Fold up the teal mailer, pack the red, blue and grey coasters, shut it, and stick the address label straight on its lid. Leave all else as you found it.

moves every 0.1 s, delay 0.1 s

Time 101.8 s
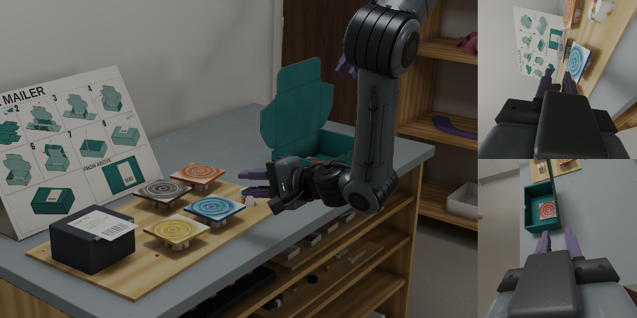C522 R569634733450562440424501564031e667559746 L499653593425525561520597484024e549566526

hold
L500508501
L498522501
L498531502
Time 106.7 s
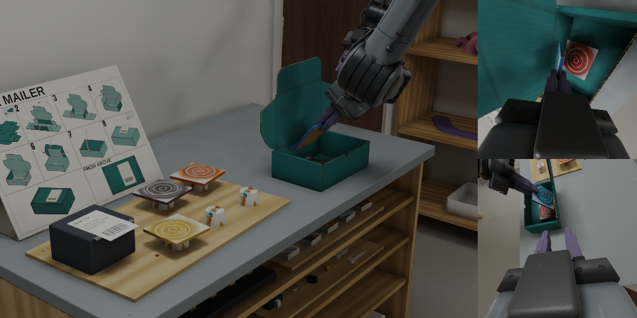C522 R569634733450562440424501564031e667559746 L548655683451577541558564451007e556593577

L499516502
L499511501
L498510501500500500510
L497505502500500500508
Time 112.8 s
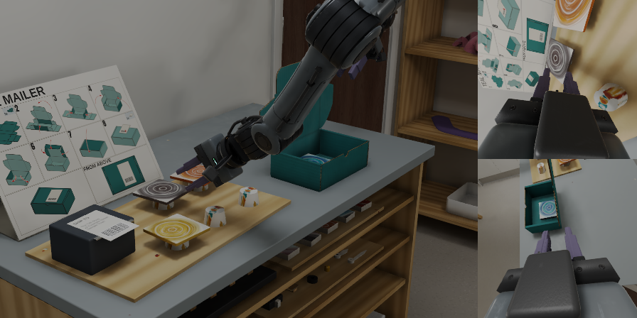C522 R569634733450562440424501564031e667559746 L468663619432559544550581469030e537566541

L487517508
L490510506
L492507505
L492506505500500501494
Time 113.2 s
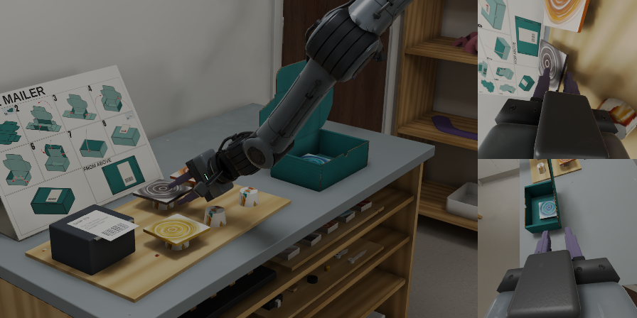C522 R569634733450562440424501564031e667559746 L462672622432559544549581469030e538574552

L495499503502500504500
L499493501504500507486
L500491499505500509500
L500492500506500509492
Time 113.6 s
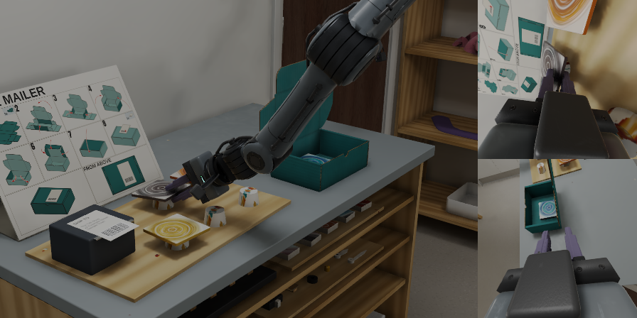C522 R569634733450562440424501564031e667559746 L461671623429553546545585471016e539576553

L500493500506500509493
L501496500505500508500
L502498500503500505500
hold
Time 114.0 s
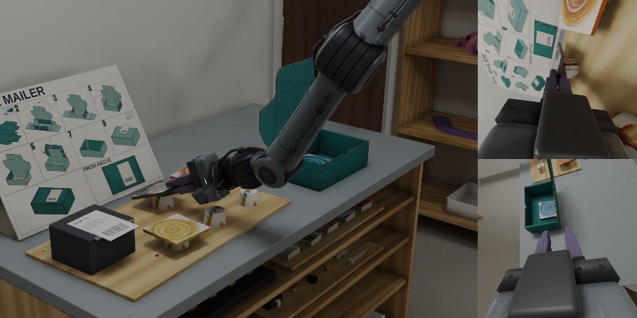C522 R569634733450562440424501564031e667559746 L461668624422538550532593480008e544581556

hold
L499500500499500500495
hold
L500500500500500500500
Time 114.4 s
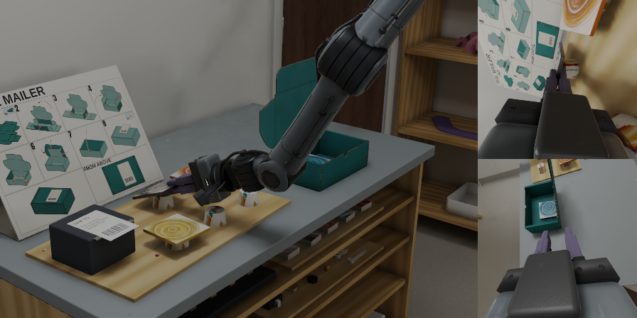C522 R569634733450562440424501564031e667559746 L461668624422537550531593479008e544581556

hold
hold
hold
L501476500
L506454501
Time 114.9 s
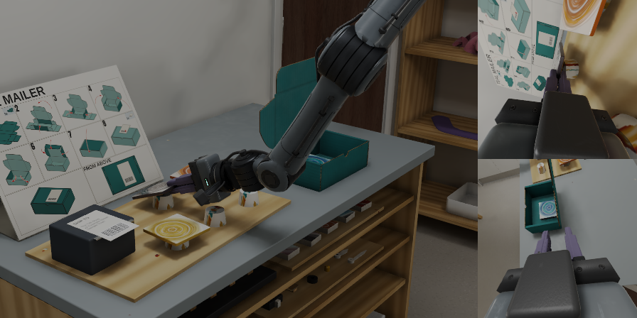C522 R569634733450562440424501564031e667559746 L461668624422537550531593479007e544581556

L520455502499502499500
L540470508499503497500e494474471
L552484511498504497500
L555492511498504497500
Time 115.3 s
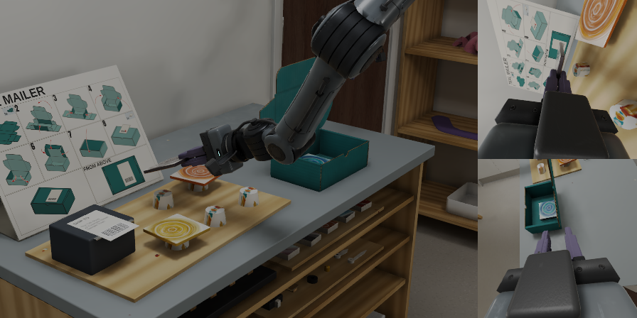C522 R569634733450562440424501564031e667559746 L470651625424540551533592477007e539568540

L558496511498504497500
L558497511498504497500
L557497512498504497500
L556497514498504496500
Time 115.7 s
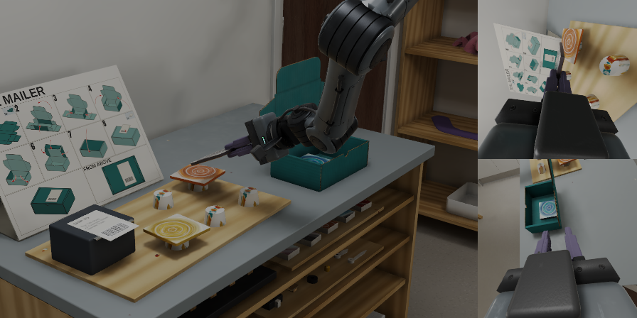C522 R569634733450562440424501564031e667559746 L495649629429546554536589472007e542567535

L552496522496503495500e505511506
L546496531495502493500e503515515
L539495541494501492500e503519522
L535495545493500491500e503522529
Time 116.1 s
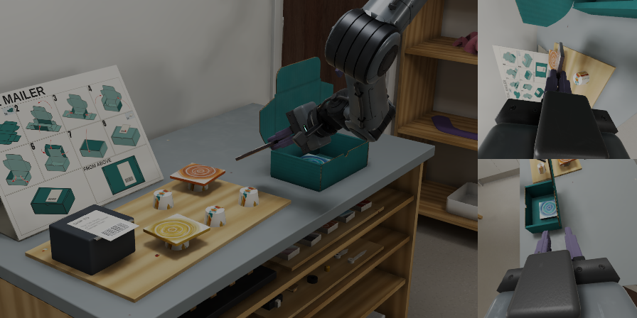C522 R569634733450562440424501564031e667559746 L518647638436554554542584465007e544571537

L532496547493500491500e504524535
L532497548493500492500e506525539
L531499548494500493500e509525544
L531500548495500494500e511523547
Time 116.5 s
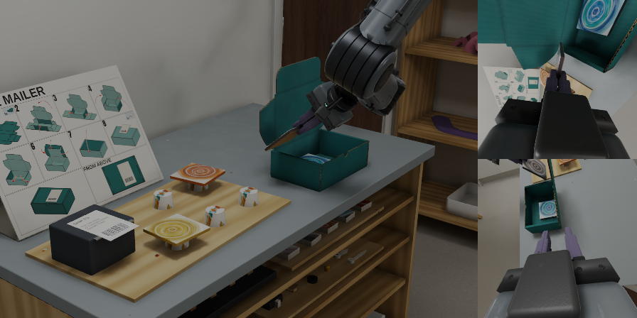C522 R569634733450562440424501564031e667559746 L534645658444568547552573456007e547582552

L531501548496500494500e514520549
L529501545496500495500
L518500528497500497500
L506499509
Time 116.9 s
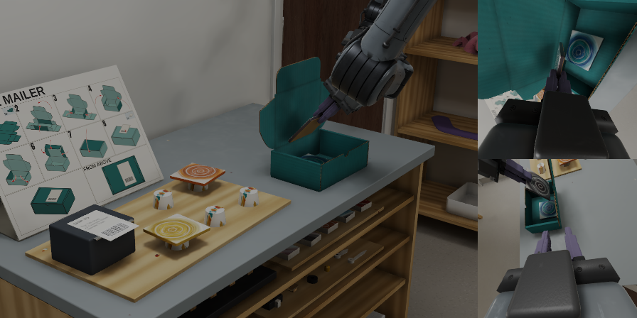C522 R569634733450562440424501564031e667559746 L549646681450576541558565451007e553591576

hold
hold
L499511503
L497523506
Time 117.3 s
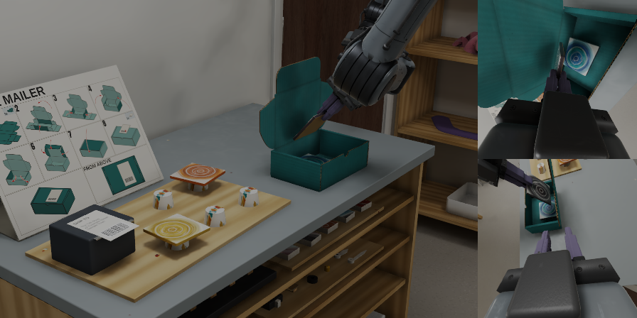C522 R569634733450562440424501564031e667559746 L549646681450577541558564451007e555592576

L497527507501501500500
L496525506
L497520503
L499514501
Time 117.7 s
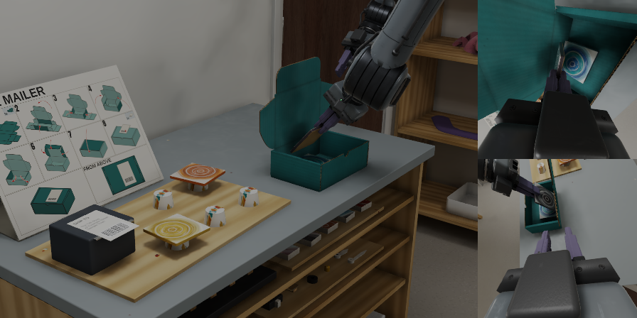C522 R569634733450562440424501564031e667559746 L548656684451576542558565451007e559594577

L499511501500500499500
L499510501499500499510
L498505502500500500508
L496499503500500500523
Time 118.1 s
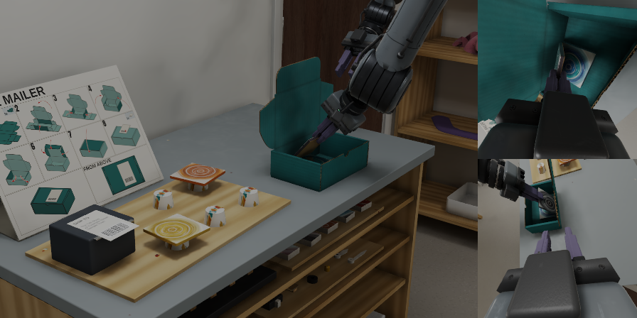C522 R569634733450562440424501564031e667559746 L547662684451577541559564450007e561595578

L496497503500500500500
L497497502
L503505498499500499500
L508514493498500497500
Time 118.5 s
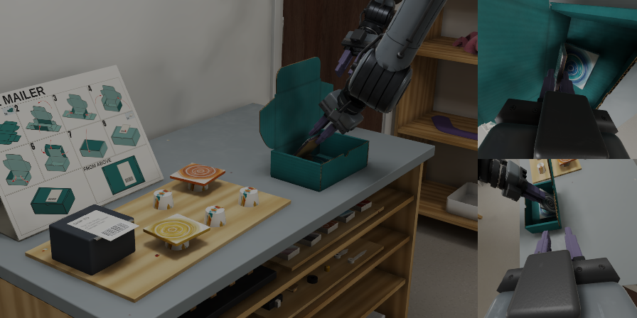C522 R569634733450562440424501564031e667559746 L546661686451577542558564450015e561595578

L510520492496500494500
L509521493493500492500
L506518496491500490500
L504514497491500489500
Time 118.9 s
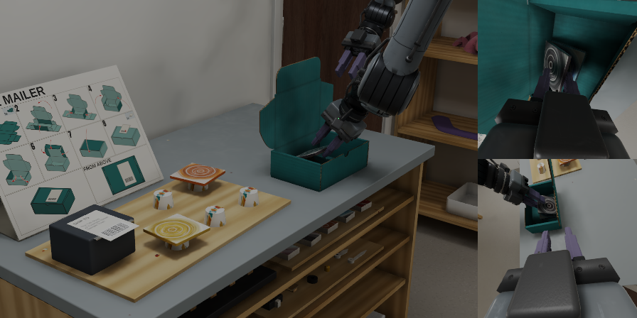C522 R569634733450562440424501564031e667559746 L550670682459584535564554445030e567598578

L502511498491500488500
L502510498490500488500
L501508499490500488500
L501506499491500488500
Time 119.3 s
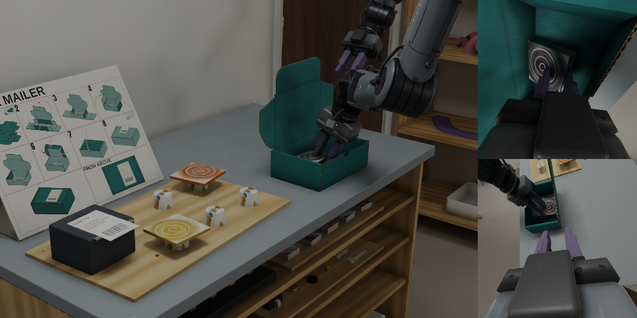C522 R569634733450562440424501564031e667559746 L551675681475594521572533439030e576600584

L502504498492500490500
L503502497493500492500
L503501497494500493500
L503499497495500494500
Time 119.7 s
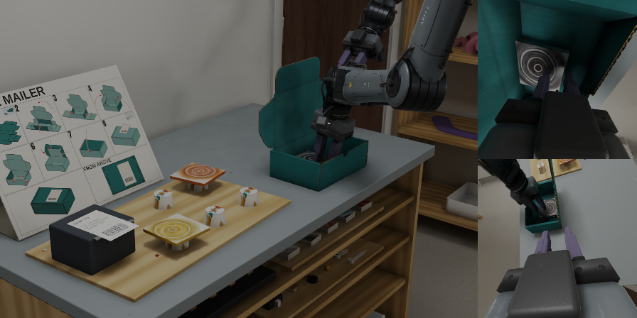C522 R569634733450562440424501564031e667559746 L551677680489599510575515436030e582601591

L504487498497500496500
L504475498
L503470497499500500500
L503469497
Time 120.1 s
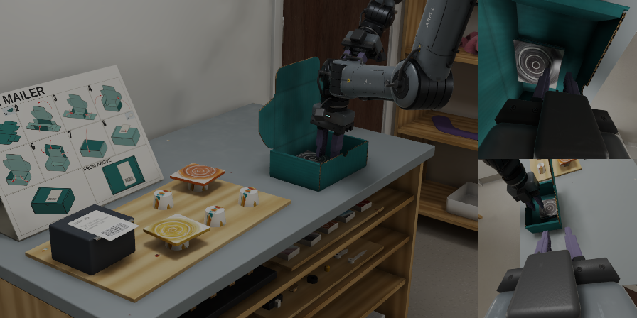C522 R569634733450562440424501564031e667559746 L553671680494600506576509435030e584601592

L504469497
L503472497
L502483498
L501494500
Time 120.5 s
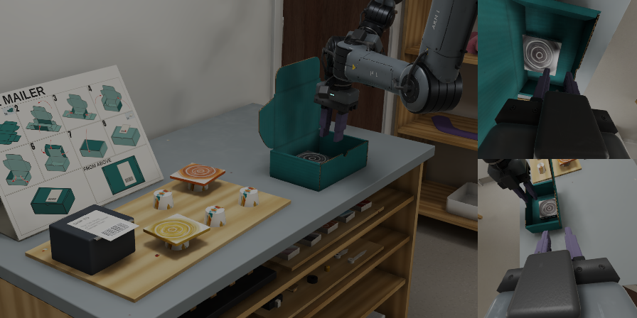C522 R569634733450562440424501564031e667559746 L554658678493600506576509435030e588602590

hold
hold
L488495496508500510500
L477489492517500520500
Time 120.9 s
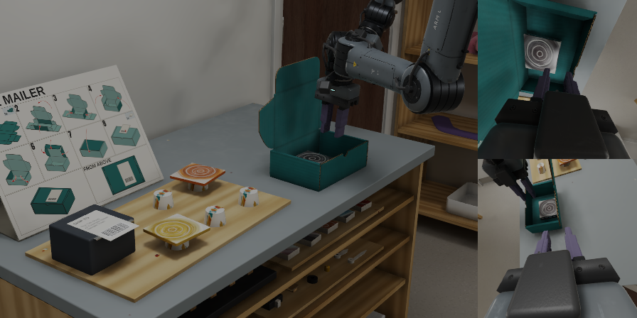C522 R569634733450562440424501564031e667559746 L555656678493600505576509435030e588602590

L474487486519500523500e440486434
L474485484519501522500e434474443
L471485474517501519500e440466448
L465484462514500516500e452463451
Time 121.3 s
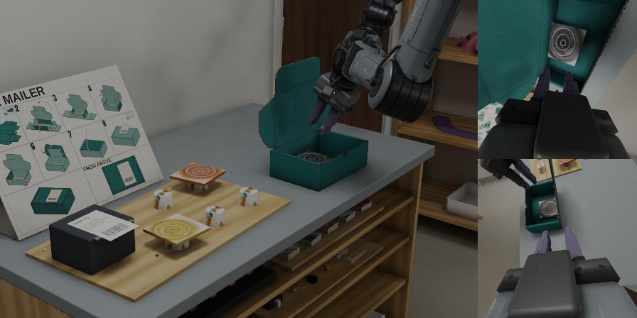C522 R569634733450562440424501564031e667559746 L544650674463588531567548443030e565596566

L463485457510500510500e472466451
L465487460506501504500e484468453
L471490472505503497500e490472463
L477493485504504490500e493479475
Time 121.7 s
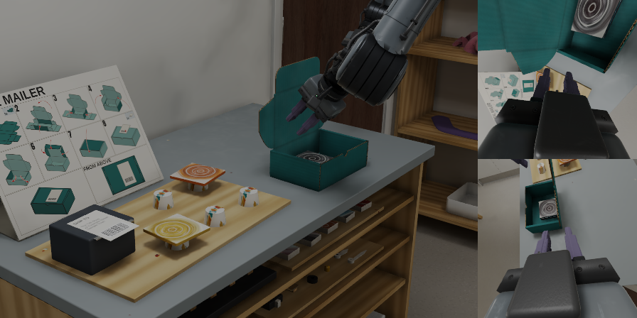C522 R569634733450562440424501564031e667559746 L528644656451575544557566452030e550581545

L481495490503504487500e489481486
L481496491503504486500e485482492
L479495496504506480500e482484501
L479494501505509474500
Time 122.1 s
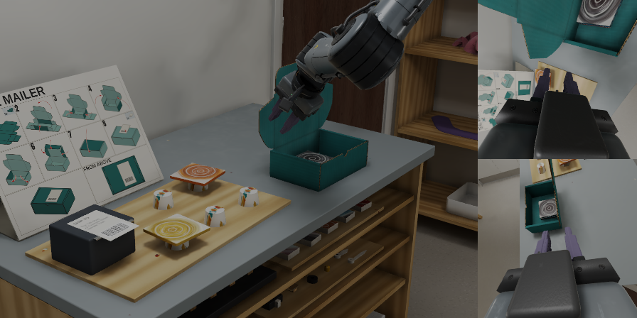C522 R569634733450562440424501564031e667559746 L518641651470580553566557451030e543570538

L479493504505509471500
L481493506504509470500
L482492508504509471500
L483491509505509472500e473494549
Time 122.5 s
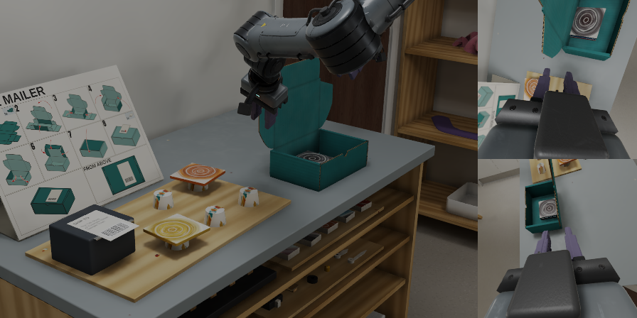C522 R569634733450562440424501565031e667559746 L509638653513580559578529445030e534568550

L487493508504508476500e475486547
L490493506503506482500e477483544
L492495504503505485500e481483545
L492496503502504487500e483483549
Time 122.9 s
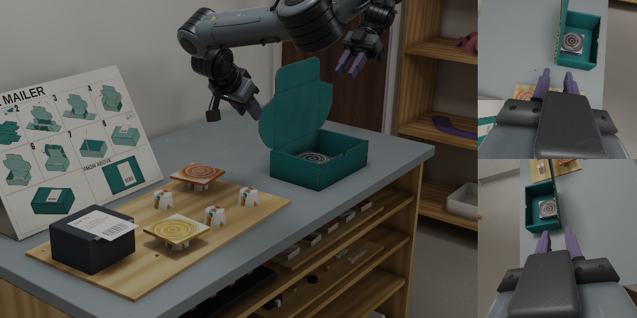C522 R569634733450562440424501565031e667559746 L504635655541568560578507438030e526563566

L493496502501502493500e490488532
Le496495511
hold
L500501500500500500500
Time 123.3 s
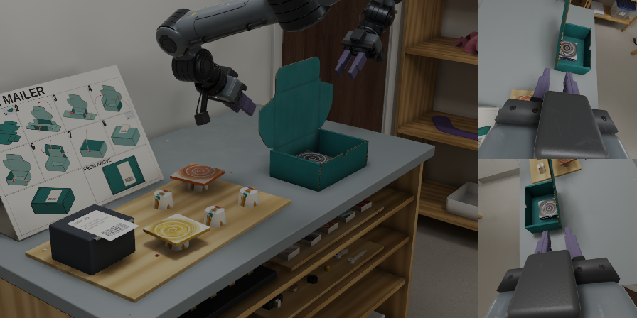C522 R569634733450562440424501564031e667559746 L502634656552562560576499435030e522558579

hold
L500500500
R499501499 L502501502
R493507494 L506507508
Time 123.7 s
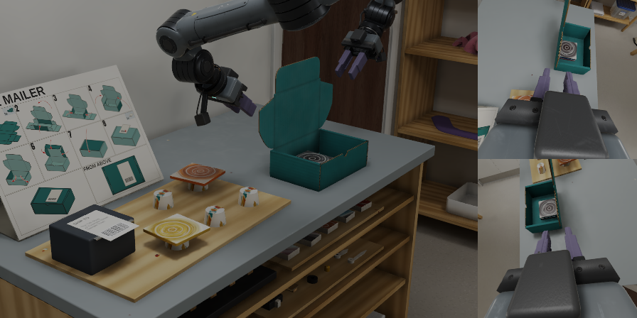C522 R569634733450562440424501564031e666559746 L502634656552561560576499435030e522558579

R488514488500501500500 L511513513e502505504
R486516486500502500500 L513516515e503506506
R486516486500502500500 L513516516e504508509
R486516485 L514517517
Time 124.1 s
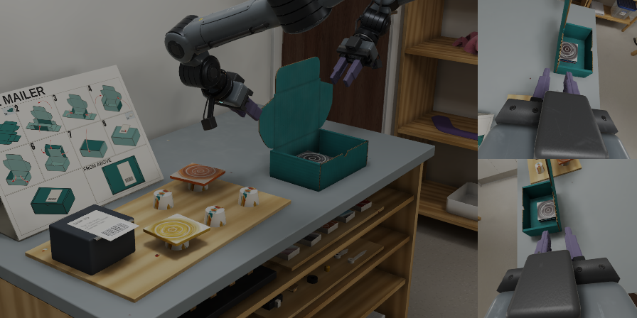C522 R564639729449562440424501566031e663562743 L506639661552561560576499435030e523560581

R486517484500501500493 L514517516500500500494
R487516485 L513516515
R489513488500500500500 L510513513
R494507493 L506507507
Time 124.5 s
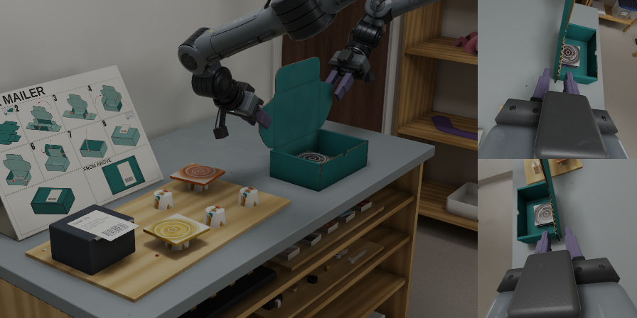C522 R558646722448562441425501566028e656567739 L512646668552561560576499435025e526564587

hold
L500500500
R500499501500500500476 L500500501500500500476
hold
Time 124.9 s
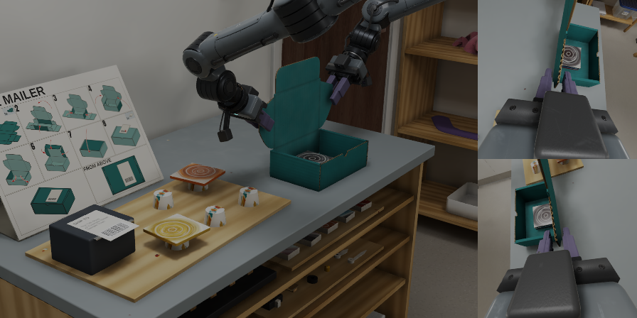C522 R557648720448562441425501566017e655567738 L513648670552561560576499435017e527565588

R500500500 L500500500
hold
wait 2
R502501498500507500500 L503501498499493500500
R503501496500515500500 L505501497499485500500
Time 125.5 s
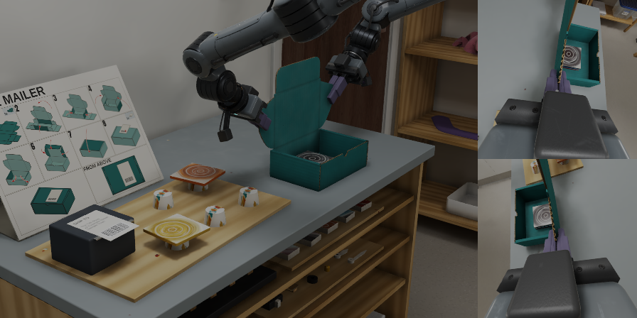C522 R557648720447562441426501567006e658569738 L513648670551562560577499436006e527567584

R505501493500518500500 L506501495500482500500
R503500494500518500500 L505500497500482500500
R502500494500517500500 L505500498500482500500
R502500494500517500500 L506500498500482500500
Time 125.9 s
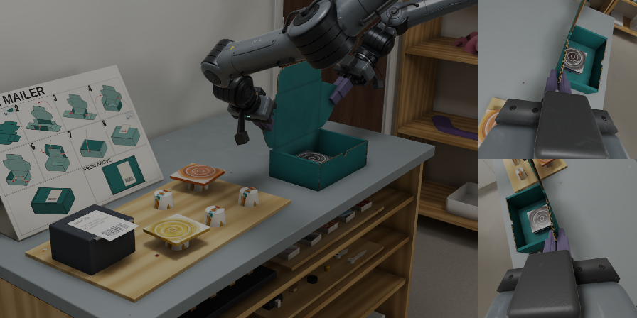C522 R558648718434562457446501584006e674575735 L515648668533562571591499458006e535575563

R501500494500518500500 L506500500500482500500
R501500494500518500500 L506500500500482501500
R501500494501518500500 L506500501500482501500
R500500494501518501500 L507500501501482500500
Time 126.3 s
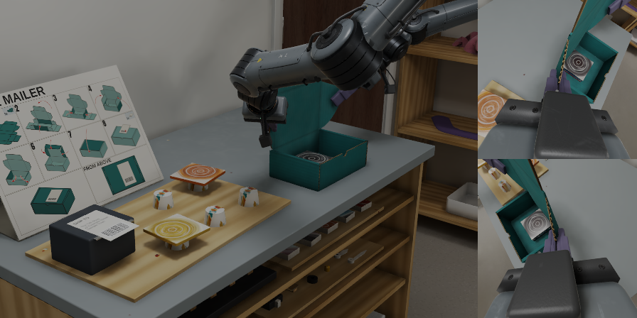C522 R560648716426562476470501595006e683580730 L518648667513563577599499484006e545580551

R500500494500517501500 L507500501501482500500
R499499494500517500500 L507500502500483500500
R499499494500518500500 L506500503500483500500
R499500493500518500500 L506500503500482500500
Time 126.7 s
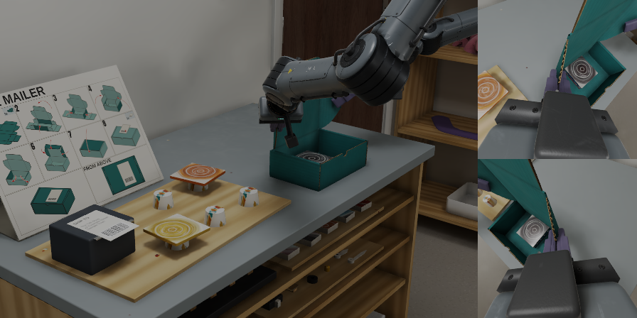C522 R560648714422562494493501600006e687583725 L520648667494562578600499508006e552583546

R499500493500517500500e500513482 L507500503500482501500
R498500493501517500500e497513482 L506500503500482501500
R497500494501517501500 L506500503501483500500
R497500494500517501500 L506500503501483500500
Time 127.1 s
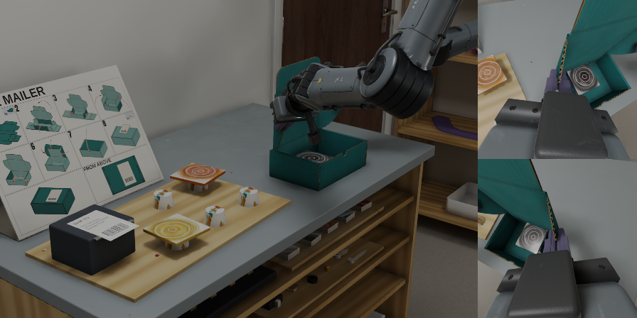C522 R560648712424563515520500598006e688589717 L522648668473563573594500535006e562588545

R498500494500518500500 L506500504500482500500
R498500494500518499500 L506499505500482500500
R497500494501517500500 L505499505500483501500
R496500494501517500500 L504500505500483501500
